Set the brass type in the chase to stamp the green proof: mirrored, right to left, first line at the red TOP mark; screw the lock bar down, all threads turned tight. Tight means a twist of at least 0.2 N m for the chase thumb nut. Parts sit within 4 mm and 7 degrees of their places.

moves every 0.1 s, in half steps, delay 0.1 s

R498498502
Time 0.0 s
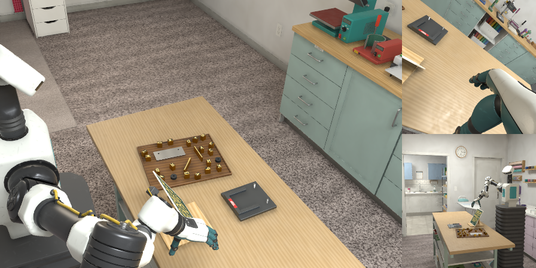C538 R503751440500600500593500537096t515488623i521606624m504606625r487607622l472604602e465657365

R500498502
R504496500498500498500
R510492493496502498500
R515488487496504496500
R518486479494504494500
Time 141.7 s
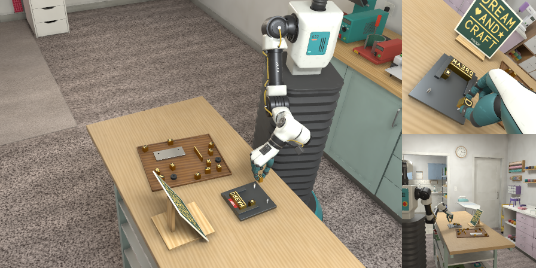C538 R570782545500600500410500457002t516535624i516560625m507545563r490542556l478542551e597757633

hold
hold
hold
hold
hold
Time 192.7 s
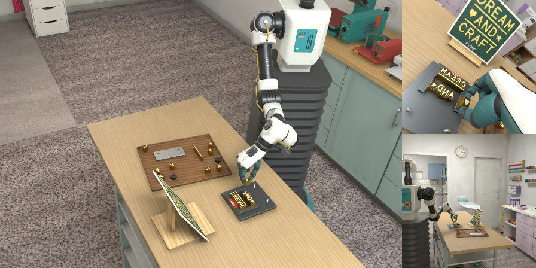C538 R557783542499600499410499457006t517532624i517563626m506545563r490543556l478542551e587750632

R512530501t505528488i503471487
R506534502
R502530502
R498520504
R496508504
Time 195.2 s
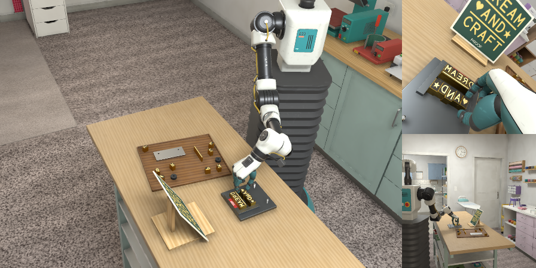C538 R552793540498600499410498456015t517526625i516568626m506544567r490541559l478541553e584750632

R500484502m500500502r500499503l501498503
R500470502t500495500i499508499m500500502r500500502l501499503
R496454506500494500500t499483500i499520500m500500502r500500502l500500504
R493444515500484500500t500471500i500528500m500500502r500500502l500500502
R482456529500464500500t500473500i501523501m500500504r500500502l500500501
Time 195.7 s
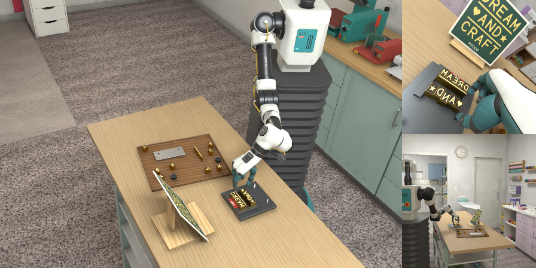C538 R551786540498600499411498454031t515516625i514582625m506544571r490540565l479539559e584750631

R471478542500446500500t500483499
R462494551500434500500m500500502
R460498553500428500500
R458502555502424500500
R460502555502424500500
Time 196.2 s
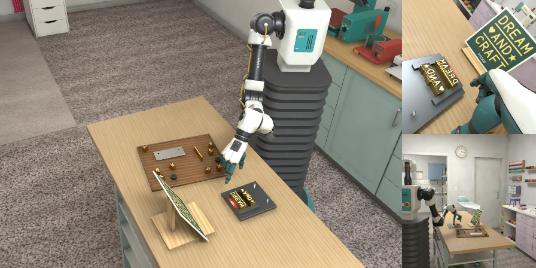C538 R543783551499600498447498415062t515494624i515600626m506544574r490540566l479539559e571760646

R462502553500426500500
R462502553500424500500
R460502553500424498500
R460502555502424498500
R460502553502428498500
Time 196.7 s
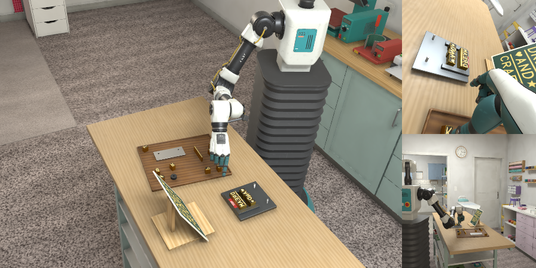C538 R533784565499600499512499401062t515494624i515600626m506544574r490540566l479539559e538756665

R464502549500434498500
R471500536500450498500
R482498523500468500500
R491498511502484500500
hold
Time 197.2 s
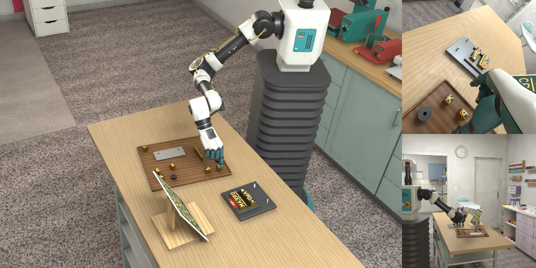C538 R525785575499600499555499416062t515494624i515600626m506544574r490540566l479539559e516739674

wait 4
R502498500
hold
hold
hold
B499499495
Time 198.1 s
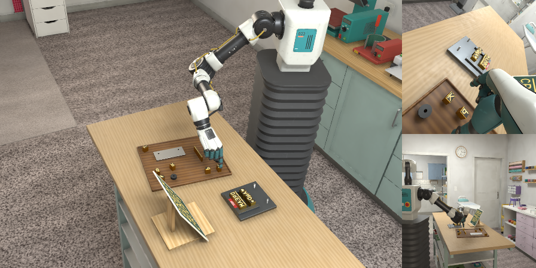C538 R525785575500600500556500417062t515494624i515600626m506544574r490540566l479539559e515738673

B497498481
R502498502 B493496463
B491495452
B491495451
B493496461
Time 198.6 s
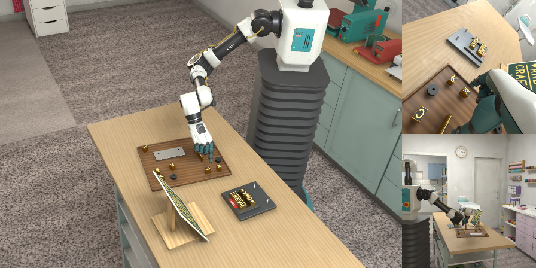C538 R513785586500600500548500412062t515494624i515600626m506544574r490540566l479539559e513738686

B496498479
hold
hold
hold
hold
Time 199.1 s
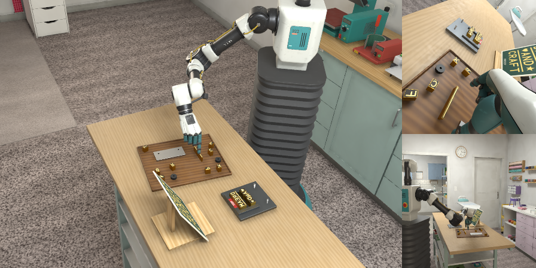C538 R505785597500600500541500409062t515494624i515600626m506544574r490540566l479539559e512739695

hold
hold
hold
hold
R510504501
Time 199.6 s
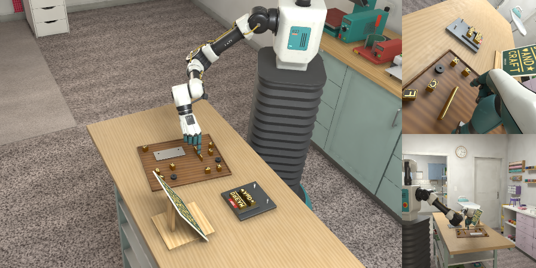C538 R505785597500600500541500409062t515494624i515600626m506544574r490540566l479539559e512739695

R516512503
R524524504500502500500
R528532504
R524534504500502500500
R512530503
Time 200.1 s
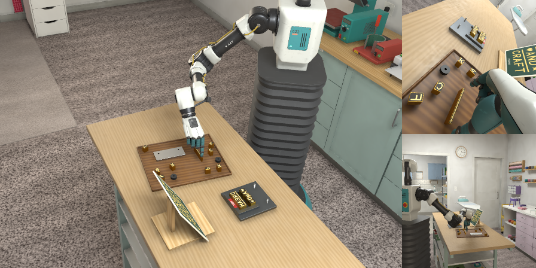C538 R509790598500600500540500409062t515494624i515600626m506544574r490540566l479539559e516743696

R504522502
R502514500
hold
R502500500
hold
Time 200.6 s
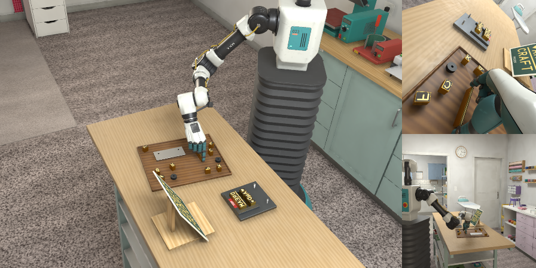C538 R511796598500600500540500408062t515494624i515600626m506544574r490540566l479539559e519746696

Rt500506500i500498500
hold
Rt500506500
Rt500501500i500506498
Rt500513501i500494501m500500499r500500499l500501499
Rt501526500i501481502m500500497r500500497l501501498
Rt501535498i501470501l501500497
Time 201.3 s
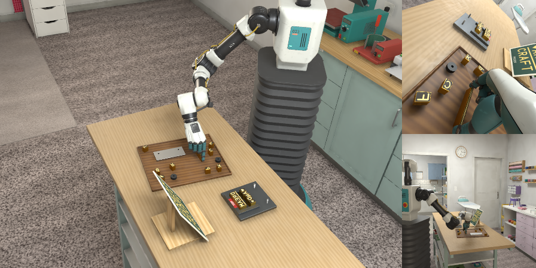C538 R511796598500600500540500408054t515500624i515595627m506544574r490540566l478539559e519746696

Rm500500497r500500497l501501497
Rt502536497m500500497r500500497
Rt502536497i501475500m500500497r500500497l500500498
Ri501475500m500500497r500500497l500500498
hold
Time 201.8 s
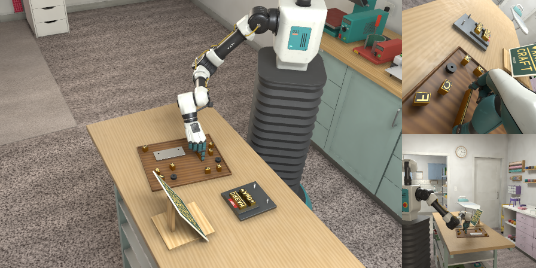C538 R511795598500600499540499408053t515500624i515591627m506544569r490540561l479540555e519746696

Ri501475500m500500497r500501497l500501498
hold
hold
Ri501475500m500500497r500501498l500501498
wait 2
Rm500501499r499501499
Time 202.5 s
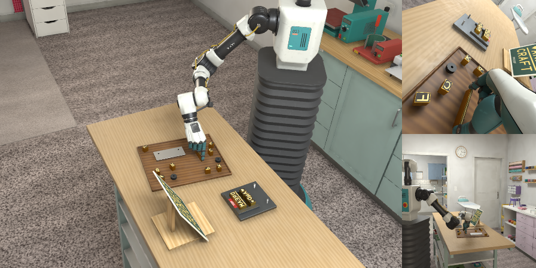C538 R511795598500600499540499408053t515500624i515591627m506544563r490541556l478542551e519746696

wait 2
R500486500
R500472500
R502450498500502500500
R501440492502506500500t502533497i502477499r500501500
R495444464502518500500t503542487i505464483
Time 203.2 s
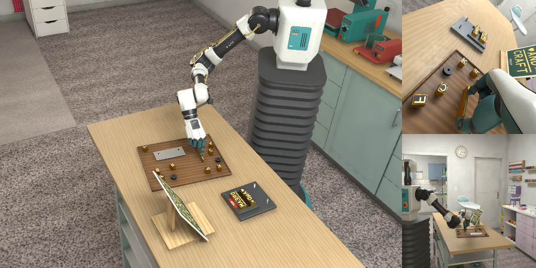C538 R511790598500600499540499408021t516522624i516571629m506545563r489542556l478542551e516743697

R491456440502528500500t503535488i505469483
R493476440500530500500t498490503i499502499m500499512r500498510l501497509
R497490466t498489505i499499501
R499496490500506502500t499491504i500499501
Ri500496500
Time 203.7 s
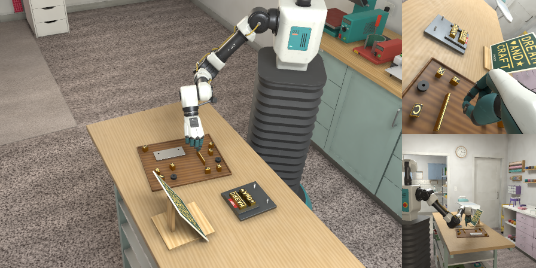C538 R509782587501600500522500402000t515539622i516556625m506543571r490541563l479539558e521747687

Rt500504501i500496500
Rt500491501i499506501
Rt500479501i499524500
R504500502500498500500t500468500i499530500
R506502502t500463499i500540498
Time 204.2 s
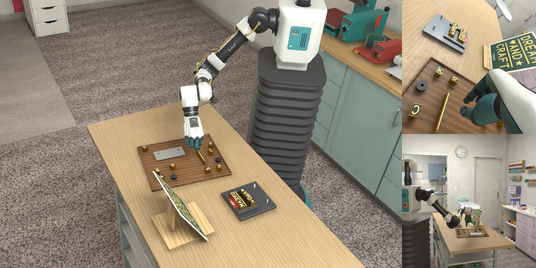C538 R508782587500600500522500402006t515531625i515559627m506544575r490541566l479539560e521747686

R504502504500496500500i500529498
R504502504500496500500t500485499
R504504506500496500500
R506504506500496500500
R506504506500496500500
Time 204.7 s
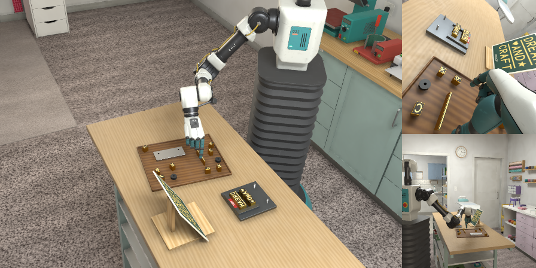C538 R509783588500600500525500403062t515494624i515599625m506544575r490541566l479539560e521747687

R506504504500496500500
R506504504500496500500
R506504504500496500500
R506504506500496500500
R506504506500496500500
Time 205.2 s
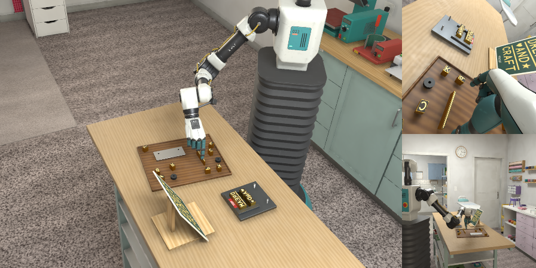C538 R510785589500600500528500404063t515494624i515600625m506544575r490541566l479539560e521747688

R506504506500496502500
R506504504500496502500
R506504504500496500500
R504504504500496500500
R504504504500496500500
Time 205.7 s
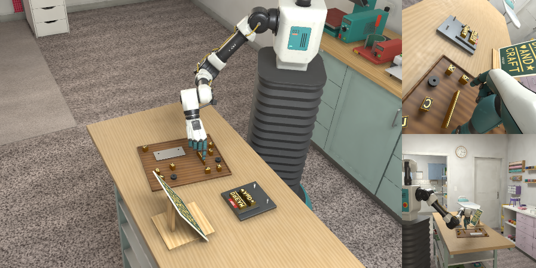C538 R511787590500600500531500405063t515494624i515600625m506544575r490541566l479539560e521748689

R506504504500496500500
R506504504500496500500
R506504506500496500500
R506504506500496500500
R504502504
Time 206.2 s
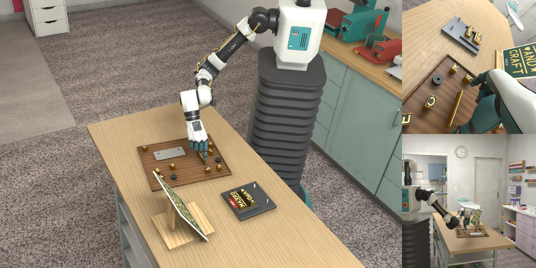C538 R512789591500600500535500406063t515494624i515600625m506544575r490541566l479539560e522748690

R504504504500496500500
R506506504
R506510504500496500500
R504518502
R502524502
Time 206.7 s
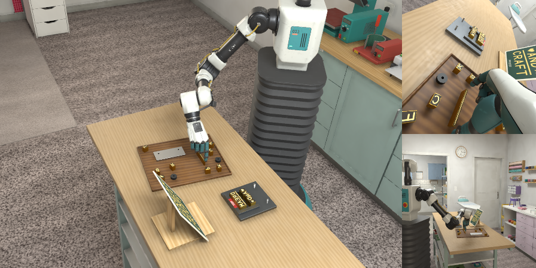C538 R513791592500600500538500407063t515494624i515600625m506544575r490541566l479539560e522749690

R504522500
R502514502
R502504500
hold
hold
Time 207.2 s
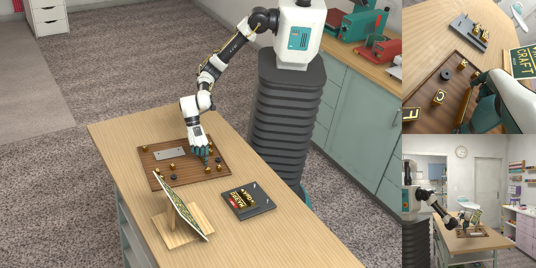C538 R513796592500600500538500408063t515494624i515600625m506544575r490541566l479539560e524750690

Rt500505500i500494500
hold
Rt500505500i500494500
Rt500504500i500499500
Rt500505500
Rt500508501i500490501m500500499l500501499
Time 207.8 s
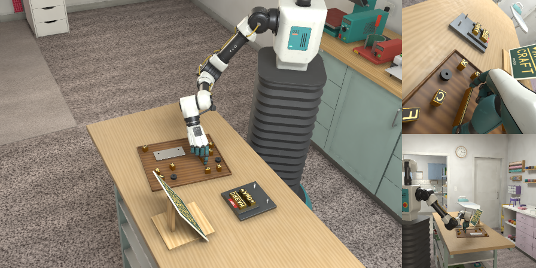C538 R513796592500600500538500408054t515500624i515594625m506544575r490541566l479539560e524751690

Rt501520500i501476500m500500497r500500497l500500498
Rt501531498i502464497l501500497
Rt501533498i502465497m500500497l501500497
Rt501534497i502465496m500500497r500500497
Rm500500497l501501497
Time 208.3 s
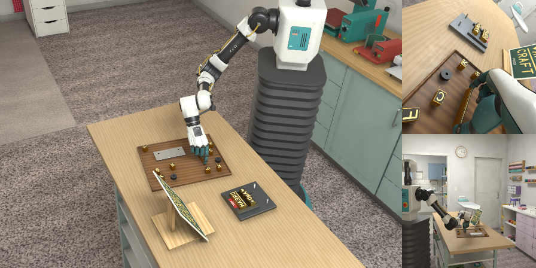C538 R513796592500600500538500408052t515501625i515591625m506544571r490541563l479539557e524751690

Rt502535497m500500497r500500497
Rm500500497r500500497l500500498
Rm500500497l500500498
R502488502m500500497r500501497l500500498
R502476502
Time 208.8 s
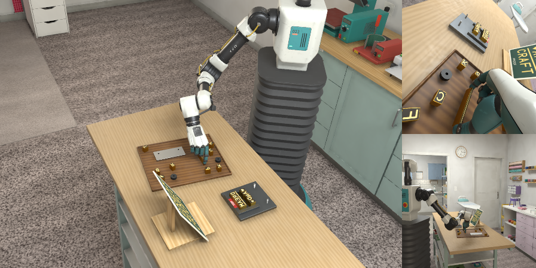C538 R513796592500600500538500408051t515501625i514591625m506544566r490540559l479540553e524751690

R502454498t501534497m500500497r500501498l500501498
R500434494500504500500
R496434472500512500500
R490450449500524500500m500501499r500501499l500501499
R489472439500528500500
